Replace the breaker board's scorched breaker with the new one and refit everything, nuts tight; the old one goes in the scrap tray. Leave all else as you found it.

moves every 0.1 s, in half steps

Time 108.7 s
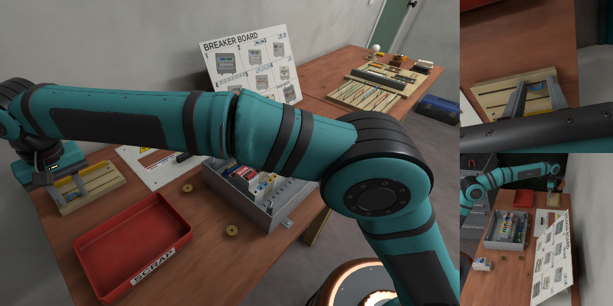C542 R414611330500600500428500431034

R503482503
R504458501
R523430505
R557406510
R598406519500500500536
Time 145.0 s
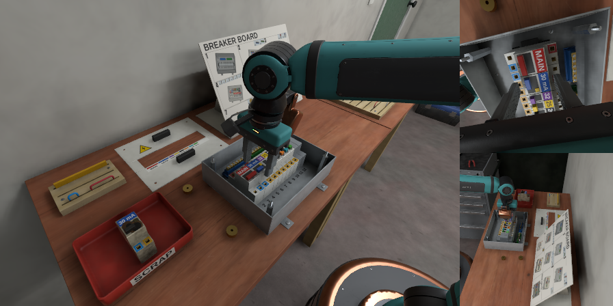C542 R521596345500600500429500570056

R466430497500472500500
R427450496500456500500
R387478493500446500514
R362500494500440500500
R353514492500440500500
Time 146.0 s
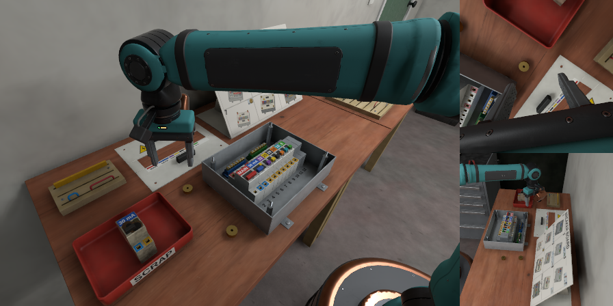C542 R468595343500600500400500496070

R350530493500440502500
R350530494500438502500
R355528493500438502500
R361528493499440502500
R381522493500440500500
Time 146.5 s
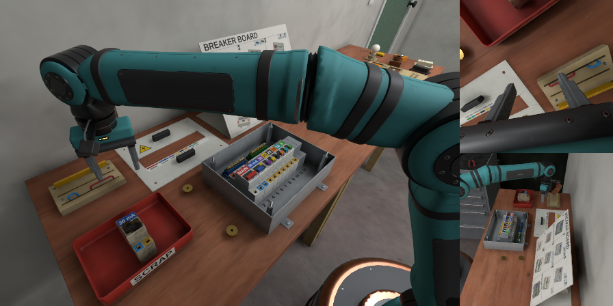C542 R436601342500600500412500452070

R408518497500440500500
R442510500499450502500
R473502500499470502500
R493498499
hold
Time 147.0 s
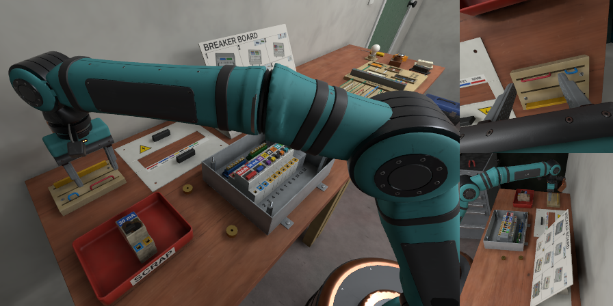C542 R426603341500600500428500430070

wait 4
R503496503
hold
hold
hold
R504510501
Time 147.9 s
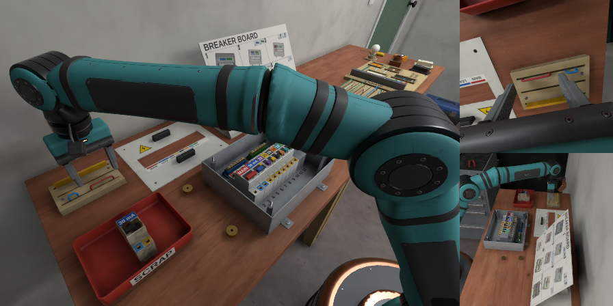C542 R426603341500600500428500430070

R506522500
R506532500
R503530500
R501522501
R501514501
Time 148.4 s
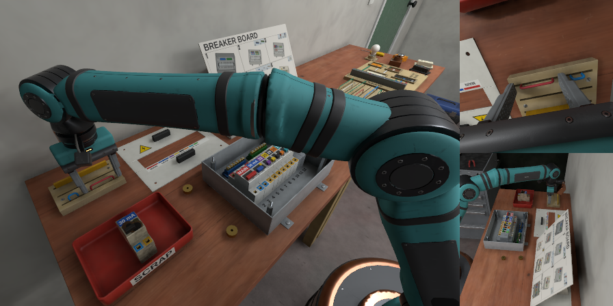C542 R426610341500600500428500430070

R503506500
hold
R503498500
R501496501501500501494
hold
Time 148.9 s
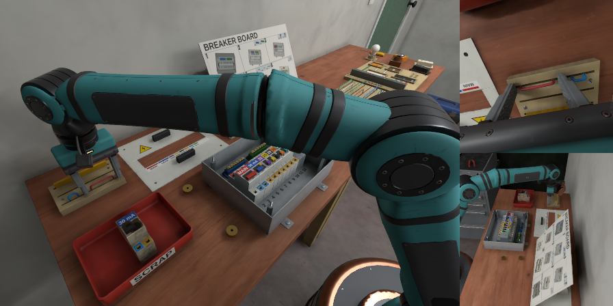C542 R426611341500600500428500430069

hold
R503498500500500500494
hold
R503498500500500500494
hold
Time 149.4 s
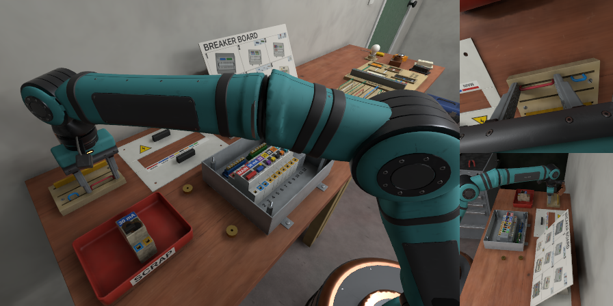C542 R426611341500600501428500430057

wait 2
R503494500500500500494
R503490500
R503484500
R503478500
R503472500
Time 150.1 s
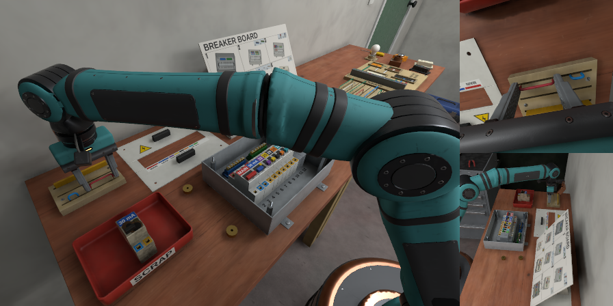C542 R426608341500600501428500430057

R501470501
R501476501
hold
R503494500
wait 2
R523490502
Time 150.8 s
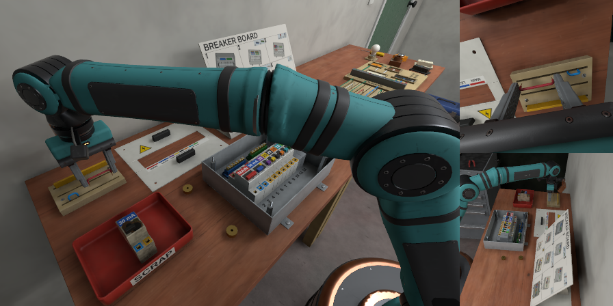C542 R426605341500600501428500430057

R545484505499500501500
R584470509
R613462509
R633454512
R642452515
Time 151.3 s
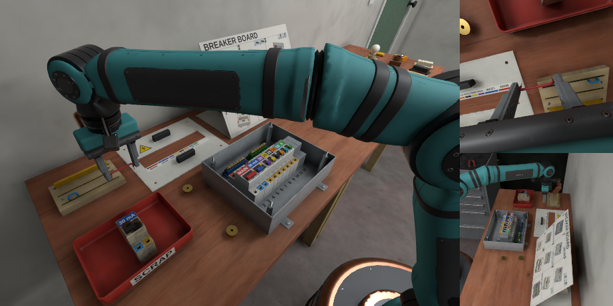C542 R443599343499600500428499431057

R643454513
R644454512
R644454512
R644452512
R643454513
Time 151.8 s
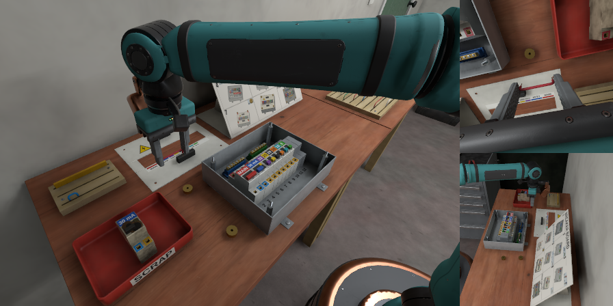C542 R474590346499600500428499431057

R644456512
R644462512
R642470512
R623490511
R598512508
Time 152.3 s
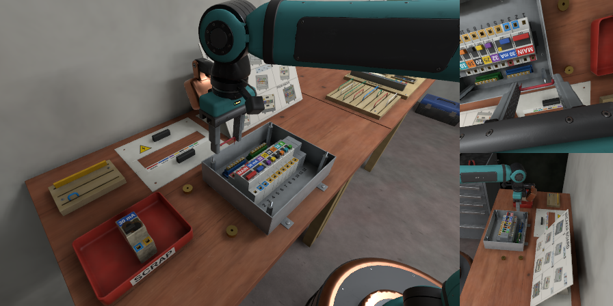C542 R504583348499600500428499431057

R559542505500498497500
R528564502
R508566500
R501552499
R501528499
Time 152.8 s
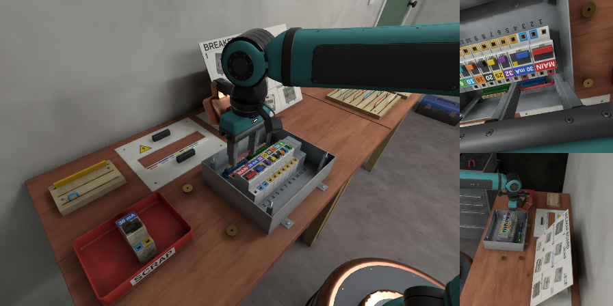C542 R512595349500600500429500430057

R501512499
hold
hold
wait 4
R500498497
hold
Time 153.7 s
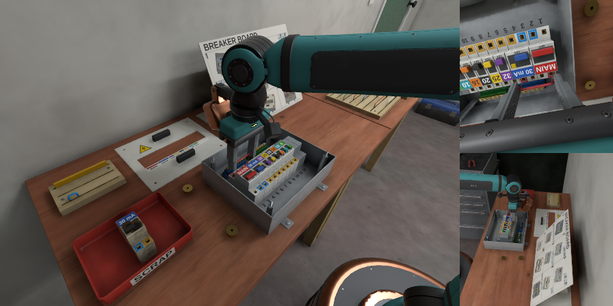C542 R512596349500600500429500430057

hold
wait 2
R501502499
R501506499501502501500
R501512499
R501516499
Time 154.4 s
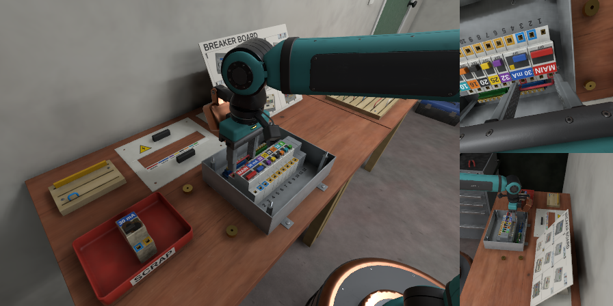C542 R511597349500600500428500430057

R501516499500500500500
R501516499
R501514499
R503512500
R503510500
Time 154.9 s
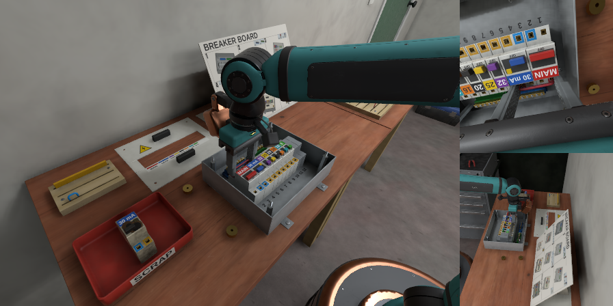C542 R511601349500600500428500430057

R503508500
R501504499
hold
hold
R501498499499500501511
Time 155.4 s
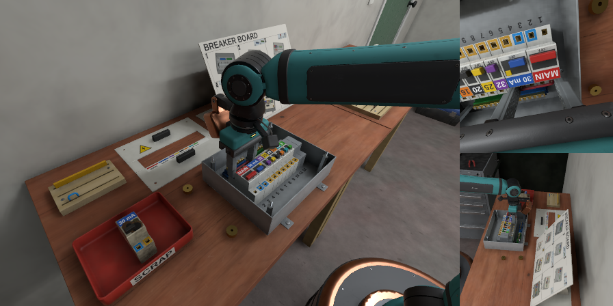C542 R512603349500600500428500430061

hold
R501498499
hold
R501486499
R501464499
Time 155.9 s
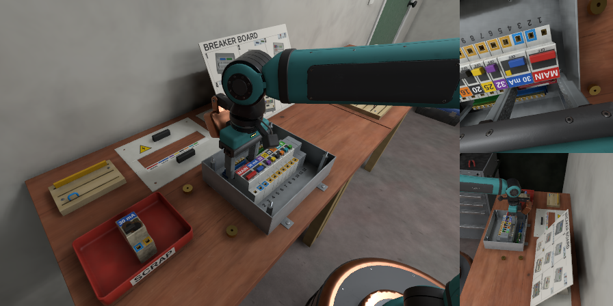C542 R512602349500600500428499430068

R496440499
R487426496
R459434491501500499466
R416454483
R378480476
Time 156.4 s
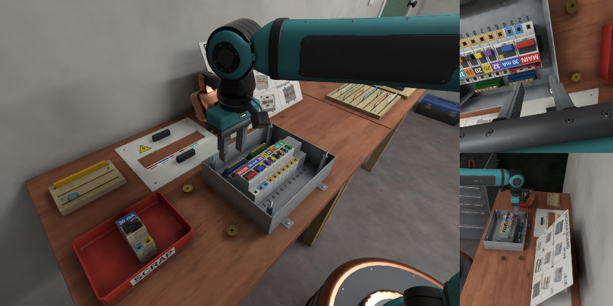C542 R502589347500600500428500430034

R358502471
R351514470
R350520468499500501500
R350524468
R350526468
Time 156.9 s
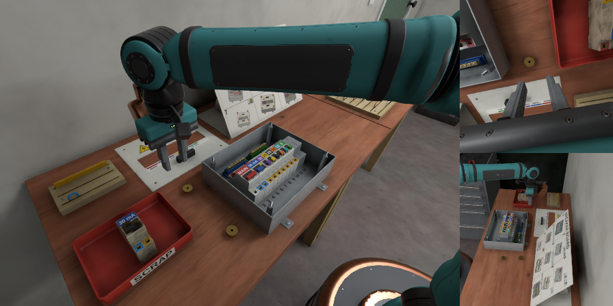C542 R473592341500600500428500430034

R351526470
R351526470
R351526470
R351526470
R352526471
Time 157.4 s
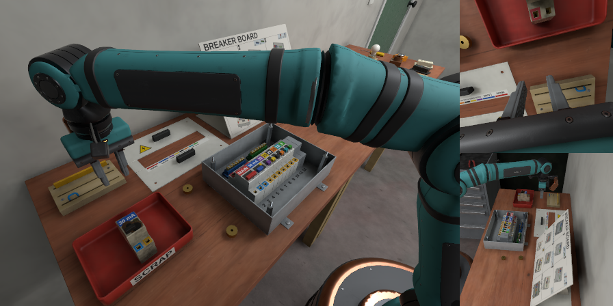C542 R437599334500600500428500430034

R358526471
R378522476
R408516480
R443508489
R473500496
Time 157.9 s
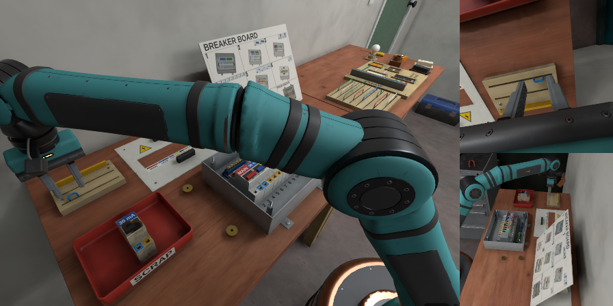C542 R415603330500600500428500430034

hold
R500496500
hold
hold
R503500503
R503504506
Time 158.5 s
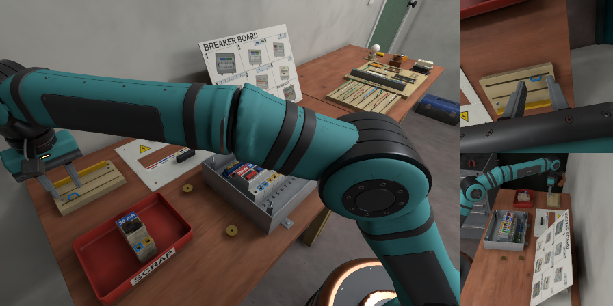C542 R414603330500600500428500430034

R503514506
R501522504
R501526501
R501526501
R503522500
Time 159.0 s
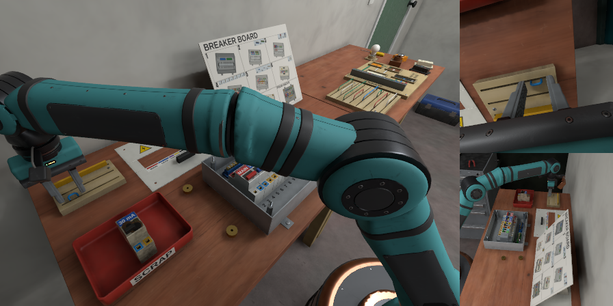C542 R414609330500600500428500430034

R503514500
R503506500
hold
hold
R501496501500500500494
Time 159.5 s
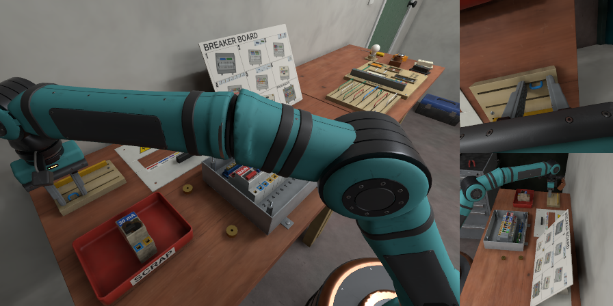C542 R414611330500600500428500430034

hold
R503496500500500500494
R503498500500500500494
R503498500500500500494
R501498501500500500494
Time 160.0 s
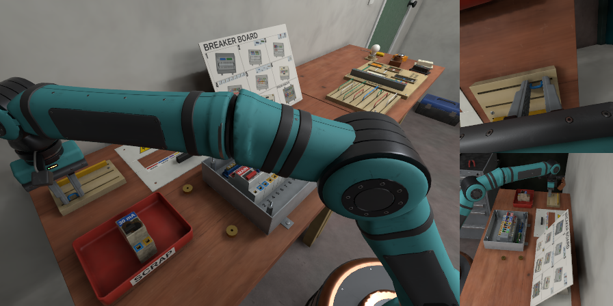C542 R414611330500600500428500430022

hold
R503498500500500500494
R503496500
R503494500
R504490501
R504484501
R504478501
R503472500
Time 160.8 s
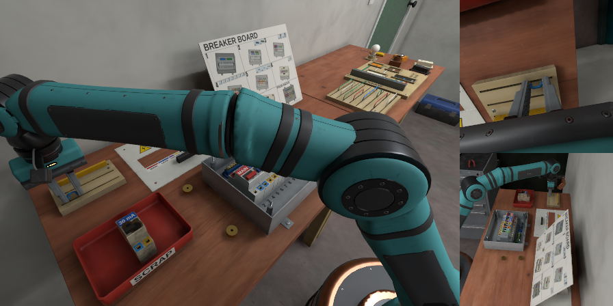C542 R414609330500600500428500430021

R501470501
R501476501
hold
hold
hold
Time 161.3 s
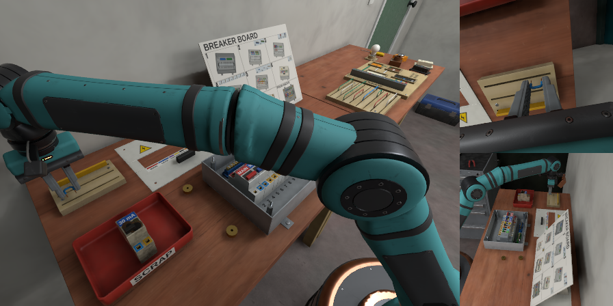C542 R414605330500600500428500430021

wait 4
R503496503
hold
hold
hold
R508476500
R518454501
R547426504
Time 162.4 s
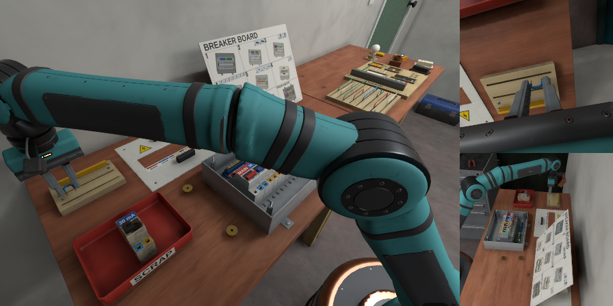C542 R415602331500600500428500430021

R579414504
R613418507
R634436508
R646456508
R650470509500500500500
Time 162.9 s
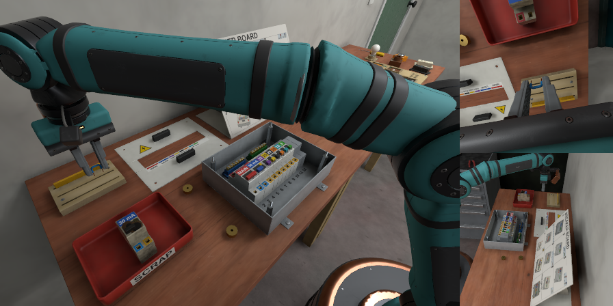C542 R437588332500600500428500430021

R653476509
R653480509
R654480507
R654482507
R654482507
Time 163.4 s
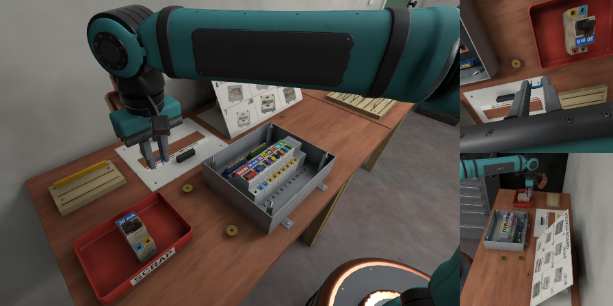C542 R467584333499600500428500430021

R653482509
R651482507
R653484509
R654490507
R651498508
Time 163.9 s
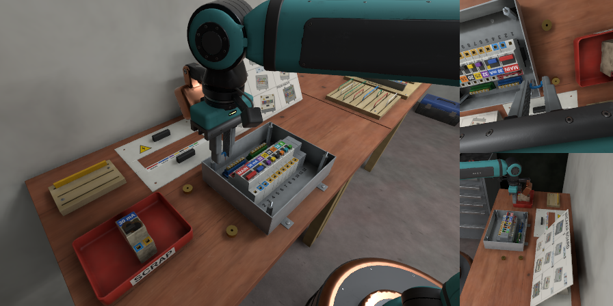C542 R503581335499600500428499430021

R633514506
R609530505
R567554503
R533570501
R511570500
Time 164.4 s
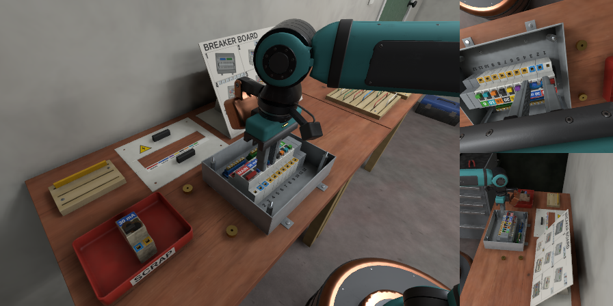C542 R524589337500600500428500430021

R504554499
R504530499
R501512499
hold
hold
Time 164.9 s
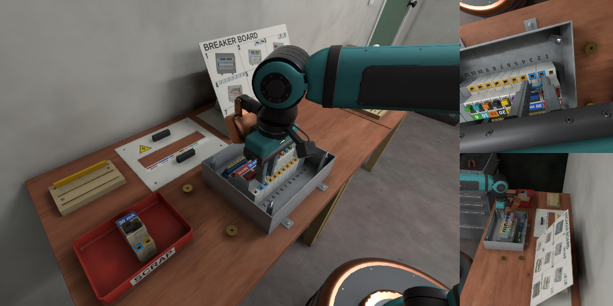C542 R524597336500600500428500430021

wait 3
R501498499
hold
hold
R500502497
R500506497
R500512497
R501516499
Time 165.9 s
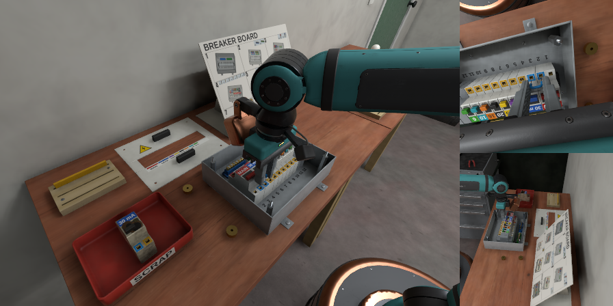C542 R524598336500600500428500430021

R501516499
R501516499
R501512499
R503512500
R503510500
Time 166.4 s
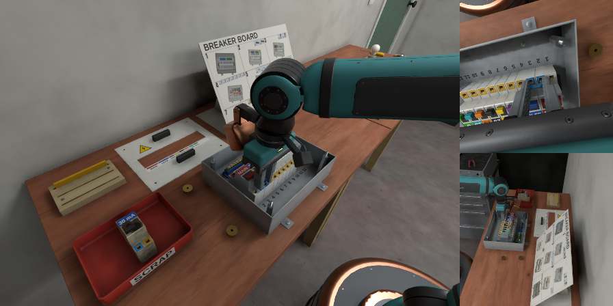C542 R524602336500600500428500430021

R503508500
R500504500
hold
R500500500
hold
hold
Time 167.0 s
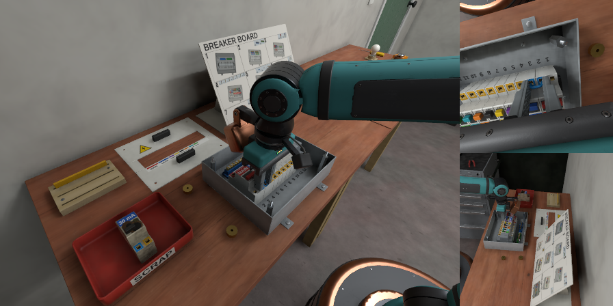C542 R524603336500600500428500430021

R501500499501498501511
hold
hold
hold
R501486499
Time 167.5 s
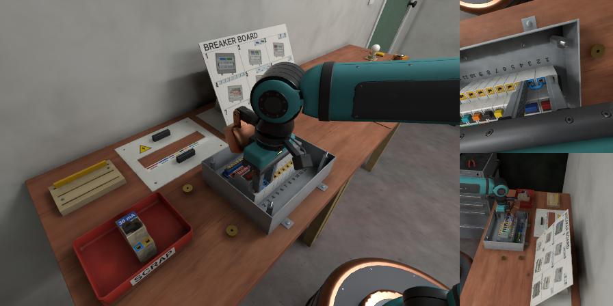C542 R524603336500600501429500430032

R501464499
R503436500
R503412500500498500500
R484408502500488500500
R456424504500472500500
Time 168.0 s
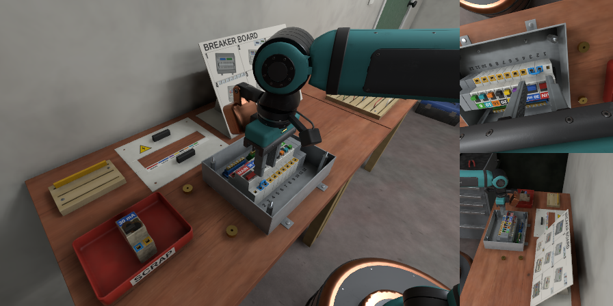C542 R523590336499600501430500429032

R418454508499458499486
R385482512499452499500
R361504514500450500500
R354516515500448500500
R354522513500448500500
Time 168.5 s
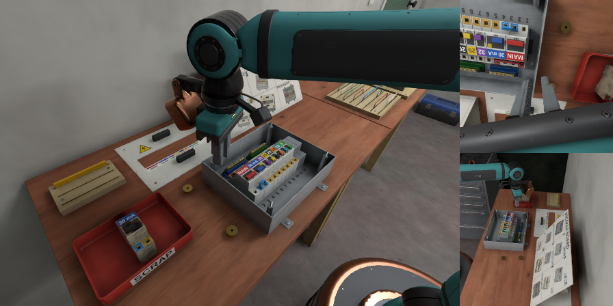C542 R496586339500600500462500408018

R355524514498448501500
R354526515499448503500
R353528516501448502500
R354528514500450502500
R353528515500450502500
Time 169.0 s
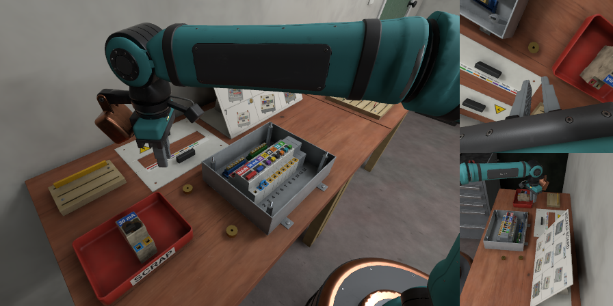C542 R464592342500600500500500400018

R354528514500450502500
R355528515500448502500
R355526516500448500500
R354526516500450500500
R356526516500450500500
